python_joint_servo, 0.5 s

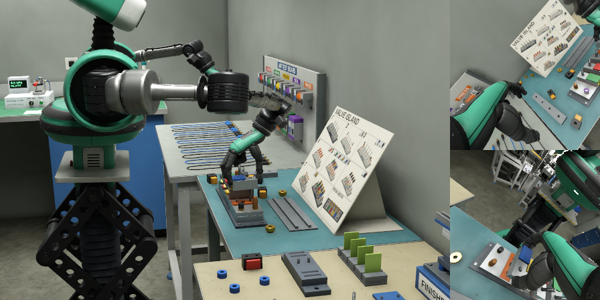R joints 94 26 -105 86 123 -96 -123, 385 -82 116, 1 -1 -100, -100 -1 -1, 66, tips 16 6 125, 24 87 125, 6 87 125, -10 42 56, -22 41 51. L joints 90 96 -77 131 86 -62 17, 398 299 255, 1 0 -100, -94 35 -1, 82, tips 15 2 124, 24 -95 126, 6 -96 125, -10 -40 66, -22 -39 60. Torso joints 323. Base. Camera 78 -1557 582, 16 95 -25, 98 -17 -2
right.servo_j([1.643, 0.450, -1.833, 1.495, 2.144, -1.676, -2.149])
right.gripper.move(0.066)
right.move_thumb(0.016, 0.006, 0.125)
right.move_index(0.024, 0.087, 0.125)
right.move_middle(0.006, 0.087, 0.125)
right.move_ring(-0.010, 0.042, 0.056)
right.move_little(-0.022, 0.041, 0.051)
left.servo_j([1.579, 1.678, -1.343, 2.292, 1.507, -1.079, 0.304])
left.gripper.move(0.082)
left.move_thumb(0.015, 0.002, 0.124)
left.move_index(0.024, -0.095, 0.126)
left.move_middle(0.006, -0.096, 0.125)
left.move_ring(-0.010, -0.040, 0.066)
left.move_little(-0.022, -0.039, 0.060)
torso.move(0.323)
base.move(0.000, 0.000, 0.000)

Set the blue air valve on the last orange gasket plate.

right.servo_j([1.566, 0.435, -1.843, 1.437, 2.105, -1.646, -2.204])
right.gripper.move(0.051)
right.move_thumb(0.017, 0.040, 0.119)
right.move_index(0.023, 0.070, 0.124)
right.move_middle(0.005, 0.071, 0.122)
right.move_ring(-0.010, 0.042, 0.057)
right.move_little(-0.021, 0.041, 0.051)
left.move_thumb(0.015, 0.003, 0.124)
left.move_index(0.024, -0.096, 0.126)
